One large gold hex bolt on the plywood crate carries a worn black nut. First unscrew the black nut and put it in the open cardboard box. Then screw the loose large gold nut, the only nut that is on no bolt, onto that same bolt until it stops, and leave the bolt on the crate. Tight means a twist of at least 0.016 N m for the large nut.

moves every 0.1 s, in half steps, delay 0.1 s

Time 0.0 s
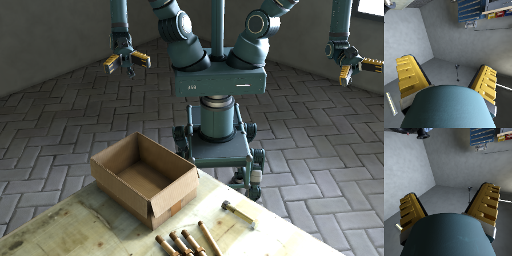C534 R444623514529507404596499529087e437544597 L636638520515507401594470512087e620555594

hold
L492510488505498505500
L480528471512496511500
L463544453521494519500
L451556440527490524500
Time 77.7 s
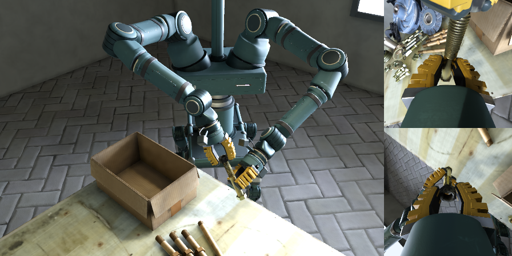C534 R518683471539587469409542502028e436608532 L528704465433541438457547577016e616638541

R498496502
hold
hold
R488476510502504498500
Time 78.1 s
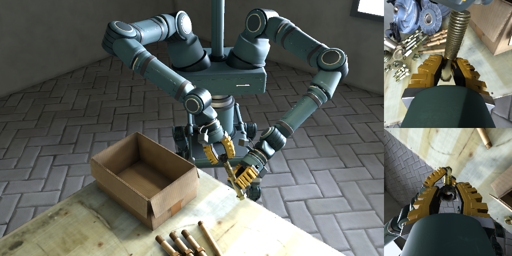C534 R518682471539587469409541500028e435607533 L528704465433541438457547577016e616638541

R470458516505512497500e471472522
R450470516516538493500
R432494512529568490500
R431512508532582486500
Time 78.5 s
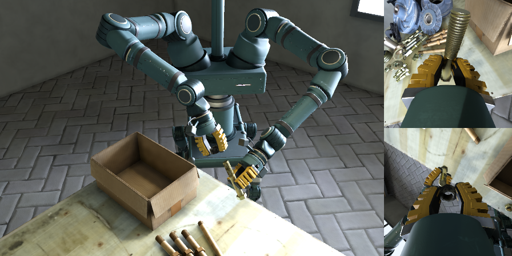C534 R509676474536588468413544523028e431602536 L528704465433541438457547577016e616638541

R433518508530586486500
R431518506528586486500
R429520505525588487500e484486517
R431520508523588487500e484492515
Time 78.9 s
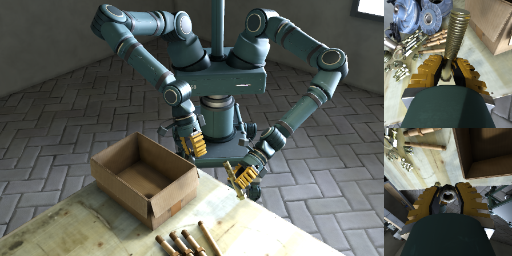C534 R494680476525591468453540578028e427596541 L528704465433541438457547577016e616638541

R433518506519590486500
R431518506517592485500
R431518506515592487500
R429520507511592486500
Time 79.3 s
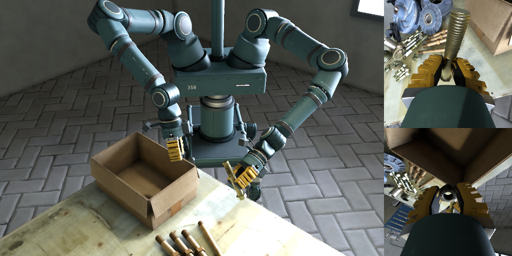C534 R479685477514594469517529594028e424594544 L528704465433541438457547577016e616638541

R431520508509592486500e487494514
R431518506507592485500e485500511
R433522506505588487500e488504508
R441538506502578490500e492514500
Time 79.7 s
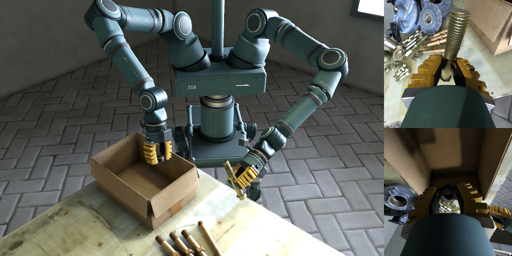C534 R464689479502595469576518562028e421592547 L528704465433541438457547577016e616638541

R452560504500566492500e494532490
R473584502499538496500e496558479
R491604502500514498500
R500602500
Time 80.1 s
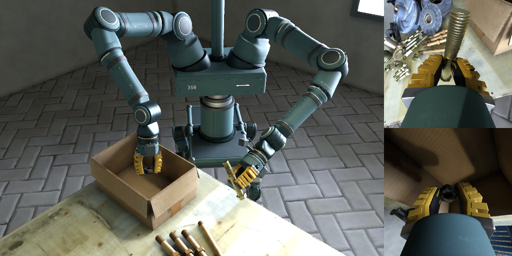C534 R456704480495595471595513528028e420600545 L528704465433541438457547577016e616638541

R502594500
R502574500
R502556502
R500538502
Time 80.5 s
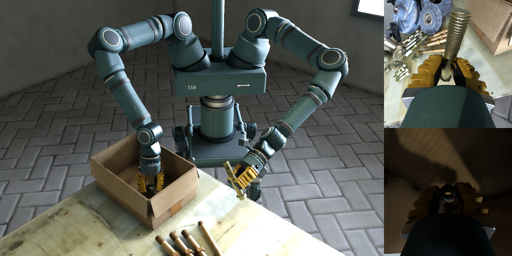C534 R456723480495596471595513528028e421615540 L528704465433541438457547577016e616638541

R500520500
R500510500
hold
hold
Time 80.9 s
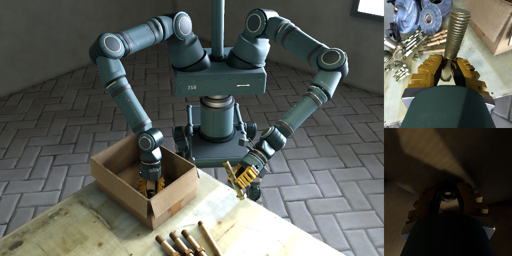C534 R456728480495595471595513528028e422619539 L528704465433541438457547577016e616638541

R500498500498500500518
hold
hold
hold
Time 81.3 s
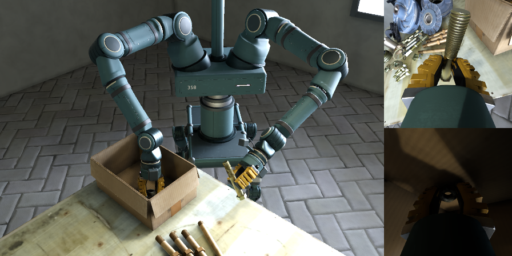C534 R456728479495595470595513528028e422619539 L528704465433541438457547577016e616638541

hold
hold
hold
hold
R500474502
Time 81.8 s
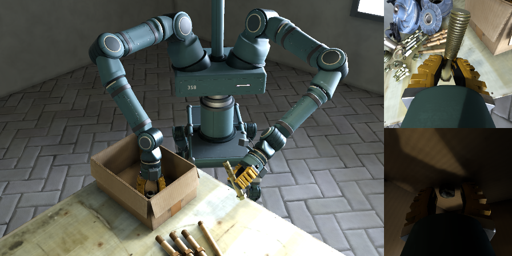C534 R456727479495595470595513528046e421619539 L528704465433541438457547577016e616638541

R500444502e492460510
R502418502
R502402502
R502396500
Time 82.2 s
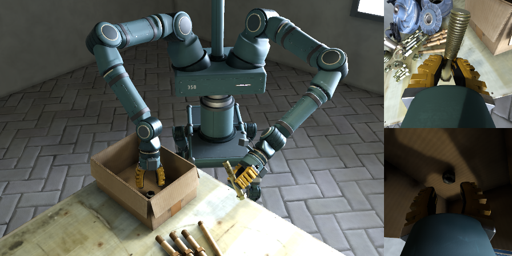C534 R456714480495595470595514528046e420611542 L528704465433541438457547577016e616638541

R505396505502502500500
R514402521500512500500e501426531
R525414538496524501500
R536440561492540500500
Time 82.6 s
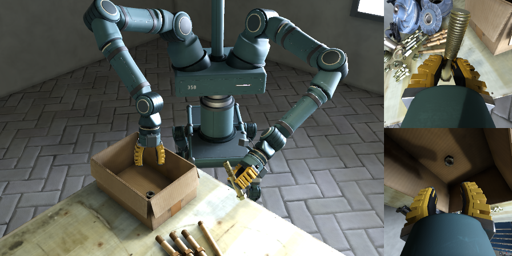C534 R458692483493595469597514522046e420593548 L528704465433541438457547577016e616639541

R549462578490552500500
R553484585487558501500
R551500585485558501500e523502480
R551522585482560500500e522532464
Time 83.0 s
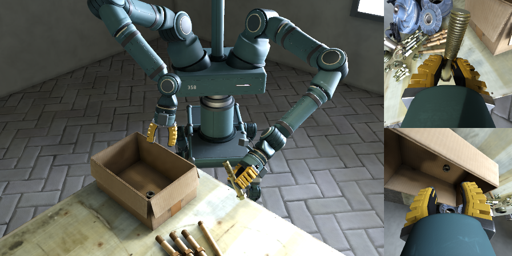C534 R468685500480592466597515482046e425582550 L528704465433541438457547577016e616638541

R549542578480558500500e528558447
R543560567478554497500
R535574555478550497500
R528590543480544498500
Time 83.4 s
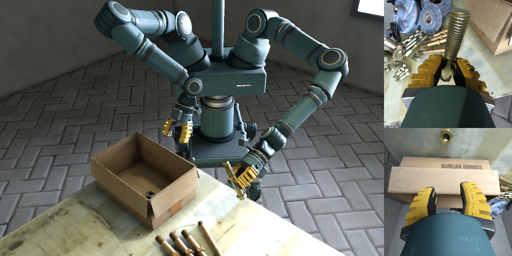C534 R478695516466587463581507442046e431594540 L528704465433541438457547577016e616638540

R520592529484534499500
R513580517490522500500
R505558507
R502528502
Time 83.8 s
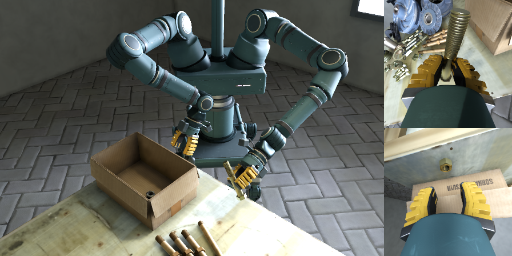C534 R482713521458583463567500426046e439616529 L528704465433541438457547577016e616638540

R500508502
hold
hold
R495520495500510500500
R490538490500518500500
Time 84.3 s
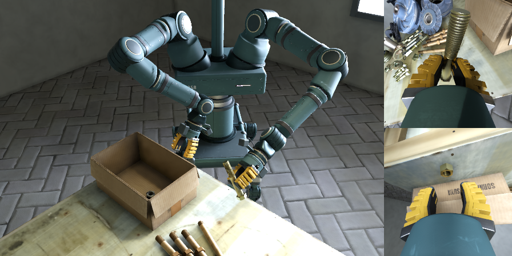C534 R482715522458583463567500426046e440620529 L528704465433541438457547577016e616638541

R488548487500518500500
R488546489500514500500e495546503
R490540492500508500500e495536503
R493530494
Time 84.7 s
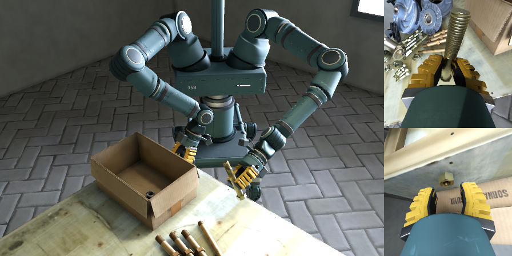C534 R480725519454583468557501418046e439628529 L528704465433541438457547577016e616638541

R497520497
R497510497
R498504500
hold
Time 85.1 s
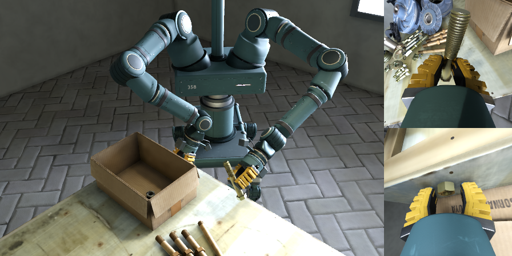C534 R479730518454583469556500417046e440632529 L528704465433541438457547577016e616638541

R500502502500500500475
hold
hold
hold
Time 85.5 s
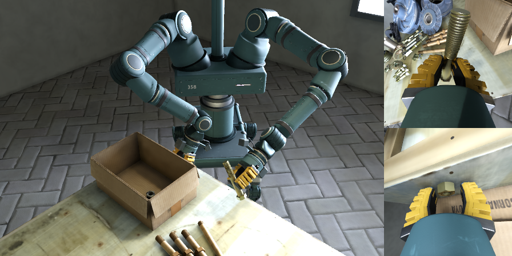C534 R479730518454583469556500417046e439632529 L528704465433541438457547577016e616638541

hold
hold
hold
hold
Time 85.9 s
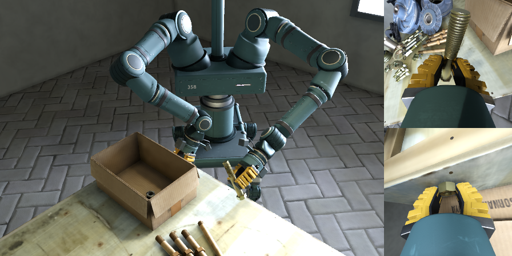C534 R479730518454583468556500417027e439632529 L528704465433541438457547577016e616638541

R503478505
R512452509500498500500
R536432506494488499500
R557424502488476497500
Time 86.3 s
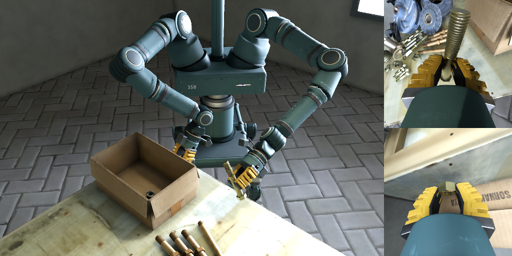C534 R481723519455583467558499418027e439628529 L528704465433541438457547577016e616638541

R567430486484464497500
R566436469481454494500
R561438454479450493500
R551440445479450493500
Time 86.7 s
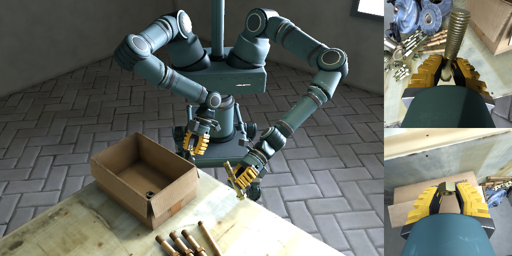C534 R495708515470579446579488439027e445617527 L528704465433541438457547577016e616638541

R545436436479450493500
R537436434479450493500
R534432428477448493500
R528434426479450493500
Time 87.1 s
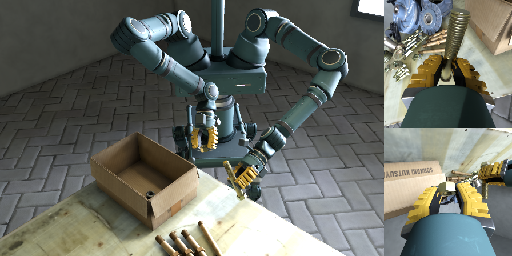C534 R504694501498569428594477475027e445604529 L528704465433541438457547577016e616638541

R523430423479448493500
R519426420477448493500
R518428424479450493500
R520436429479452493500
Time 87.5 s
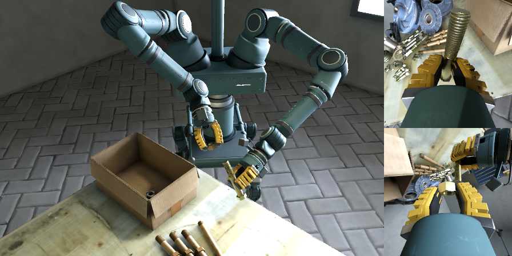C534 R510679484530556423595472516027e437593536 L528704465433541438457547577016e616638541

R520466447485464495500
R516496465491480496500
R510508482497492497500
hold
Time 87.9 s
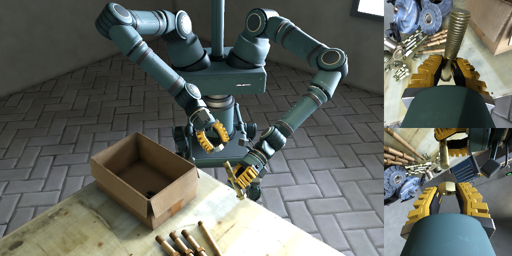C534 R514673474548548426588473539027e432595538 L528704465433541438457547577016e616638541

hold
hold
R505514497498498502500
R512526492497494503500
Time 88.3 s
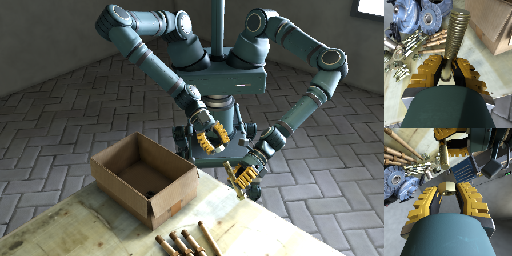C534 R514673474549548427587473540027e431596538 L528704465433541438457547577016e616638541

R517532489497494503500
R515532489498496502500
R512528492
R510520494
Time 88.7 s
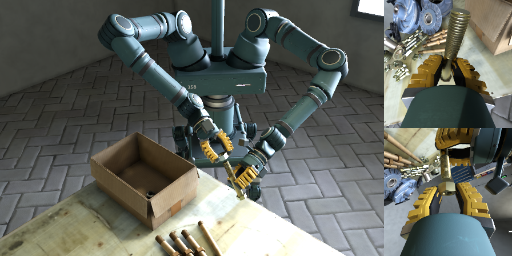C534 R517680471550547428586475544027e433603535 L528704465433541438457547577016e616638541

R507512497
R502506498
R500506500
R500504500
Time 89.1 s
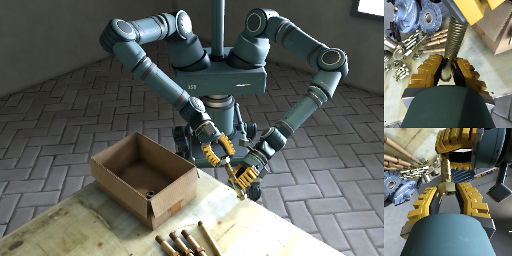C534 R518683471550547427586475544028e434606533 L529704465433541438457547577016e616638541

hold
R502502500
R502504500502502500500
R502504500507516495500
R500504500515534489500
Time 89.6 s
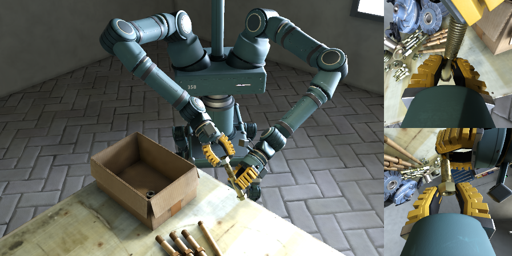C534 R518683471549547427587474542028e434606533 L529704465433541438457547577016e616639541

R500504500519542486500e531490488
R500504500522542484500
R500504500522542484500
R500504500521544486500
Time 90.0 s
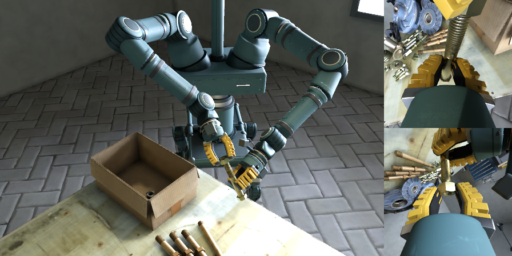C534 R518683470531554422592461510028e440604531 L529704465433541438457547577016e616639541

R502504500521544486500
R502504500520542484500
R500504500520542484500e526498491
R500504500521542486500
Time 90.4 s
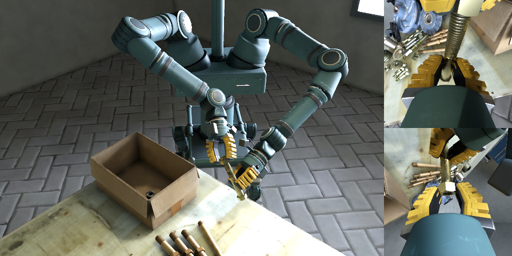C534 R518683470513563423584452475028e445603529 L529704465433541438457547577016e616639541

R502504502521544486500
R500504502520544484500
R500504502520544484500
R500504500521542486500
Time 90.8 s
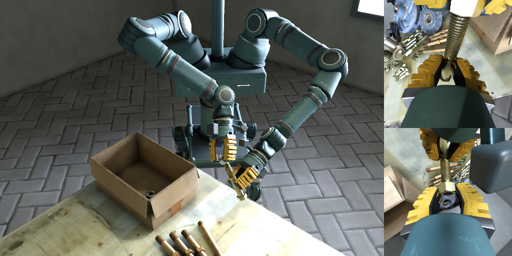C534 R517683471497574432565450442028e450603528 L528704465433541438457547577016e616639541

R502504500521542486500
R502504500520544484500
R502504502520544484500
R502502502519540486500
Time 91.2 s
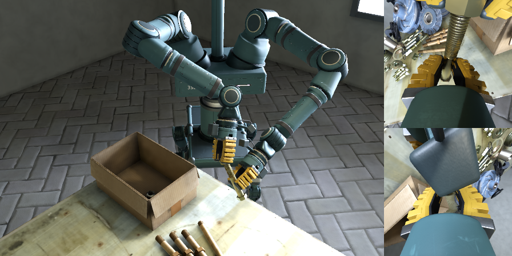C534 R517683471486584448537455418028e454605526 L529704465433541438456546577016e616639541

R499498504512524492500
R497494503503508497500
R497494503
hold
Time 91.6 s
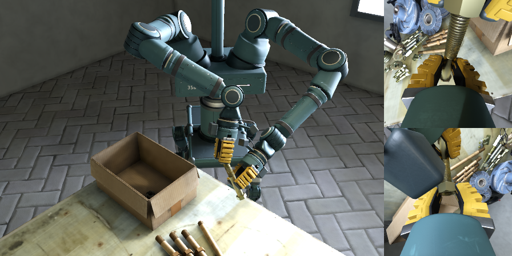C534 R517683471483588456522460411027e455606526 L528703465433540438457547577016e616639541

hold
R498498500500500500519
hold
hold
hold
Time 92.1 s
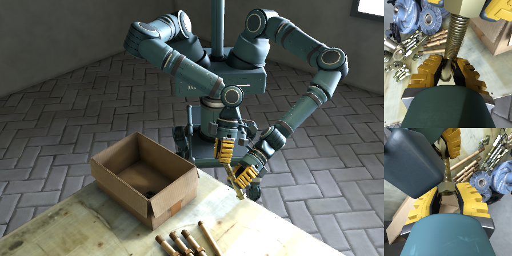C534 R517683471483588456522460411027e455606526 L528703465433541438457547577016e616638540

hold
hold
R502500500500500498500
R502502500504496489500
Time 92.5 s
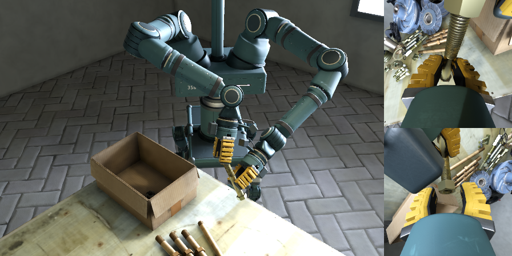C534 R517682471483588456522460411046e454606526 L528704465433541438457547577016e616638541

R502504500507490477500
R502504500507482467500
R504504501509478459500e431532518
R504504499512478455500
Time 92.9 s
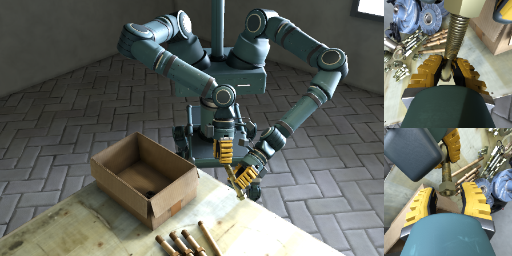C534 R517683471500591459523460411046e447608528 L528704465433541438457547577016e616638541

R504504499512480455500
R504502499508484463500
R502502498505488475500
R502502500503492486500
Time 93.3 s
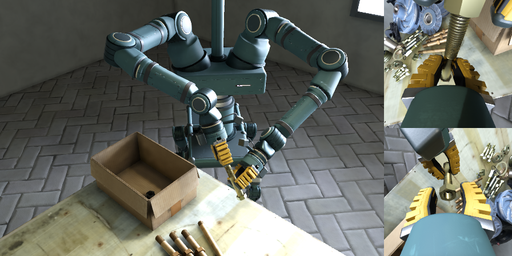C534 R518684471534589468523459412046e434617532 L528704465433541438457547577016e616638541

hold
R502500500500500498500
R500500500
R498500500498494502500
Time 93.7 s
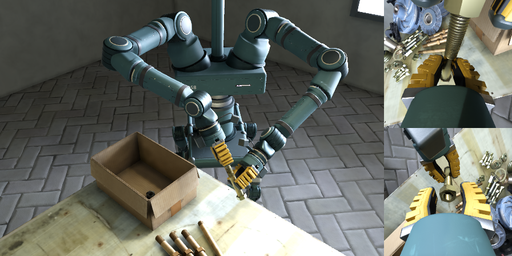C534 R518684471541587471523459412046e432620532 L528704465433541438457547577016e616638540

R500500500481460514500
R500500500463424527500e500500500
R500498502456408531500
R500500502454404531500
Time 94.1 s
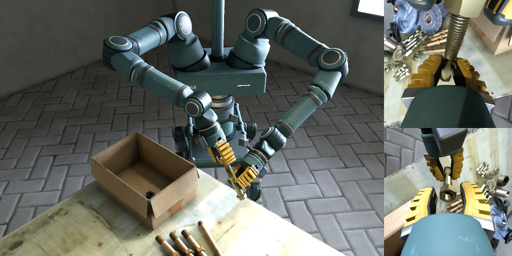C534 R518684471540587471552452429046e432620532 L528704465433541438457547577016e616638541

R500500500454402533500e500500500
R500500500454402533500
R500500500454406531500
R500500500454406533500
